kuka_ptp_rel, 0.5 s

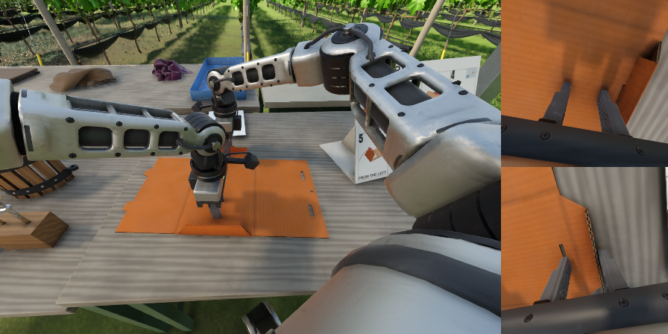R joints 101 33 -120 67 -66 75 -28, 540 -240 27, -8 6 -100, 82 -57 -10, 40. L joints 105 -13 -117 79 -67 64 -41, 373 -122 15, 0 0 -100, -82 57 0, 38. Torso joints 301. Base. Head -33 44. Camera 107 -44 399, 61 -39 -69, -54 -84 0

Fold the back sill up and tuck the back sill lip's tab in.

R: PTP_REL {A1 -0.96, A2 0.30, A3 -0.31, A4 1.72, A5 -0.80, A6 -1.75, A7 1.31}
L: GRIP(41.0)
